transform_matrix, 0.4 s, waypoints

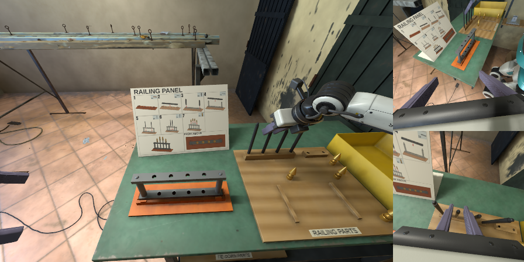R 612 -291 157, 57 7 -82, 13 -99 0, 32. L 303 351 231, 43 -56 -71, -80 -61 0, 128. Base. Camera 156 -1 525, 78 -1 -63, -1 -100 0
right matrix: 0.811 0.125 0.572 0.612 0.105 -0.992 0.069 -0.291 0.576 0.004 -0.818 0.157; gripper: 0.032
left matrix: 0.431 -0.796 0.425 0.303 -0.565 -0.605 -0.560 0.351 0.703 0.001 -0.711 0.231; gripper: 0.128
base: 0.000 0.000 0.000

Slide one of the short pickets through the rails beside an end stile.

right matrix: 0.811 0.125 0.572 0.612 0.104 -0.992 0.069 -0.290 0.576 0.004 -0.818 0.157; gripper: 0.000
